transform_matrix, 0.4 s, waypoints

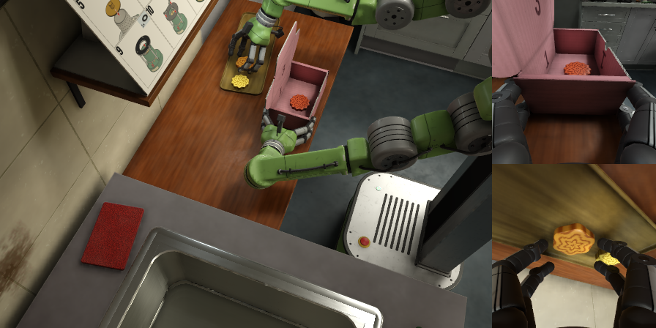R 722 -38 848, 35 36 -87, -71 70 0, 66, tips 19 -42 147, 18 40 146, -18 38 147, -18 -38 147. L 507 122 849, 1 -95 -31, -100 -1 0, 114, tips 18 65 147, 18 -64 147, -18 -65 148, -18 65 148. Base. Camera 342 874 1831, 19 -49 -85, -93 -37 0
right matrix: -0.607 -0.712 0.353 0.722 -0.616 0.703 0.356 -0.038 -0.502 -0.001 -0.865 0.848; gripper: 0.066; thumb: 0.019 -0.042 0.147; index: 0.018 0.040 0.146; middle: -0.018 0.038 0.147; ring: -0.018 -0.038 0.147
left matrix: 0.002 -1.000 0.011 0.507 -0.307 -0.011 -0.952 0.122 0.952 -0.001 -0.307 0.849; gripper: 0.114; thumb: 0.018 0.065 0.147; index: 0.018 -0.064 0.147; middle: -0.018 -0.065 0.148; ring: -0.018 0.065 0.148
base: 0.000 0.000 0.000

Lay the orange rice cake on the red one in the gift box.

right matrix: -0.608 -0.711 0.353 0.721 -0.617 0.703 0.354 -0.039 -0.500 -0.003 -0.866 0.847; gripper: 0.061; thumb: 0.019 -0.038 0.147; index: 0.018 0.034 0.146; middle: -0.018 0.034 0.147; ring: -0.018 -0.034 0.147
left matrix: 0.003 -1.000 0.010 0.507 -0.307 -0.011 -0.952 0.122 0.952 0.000 -0.307 0.848; gripper: 0.099; thumb: 0.018 0.041 0.151; index: 0.018 -0.021 0.148; middle: -0.018 -0.023 0.149; ring: -0.018 0.023 0.149
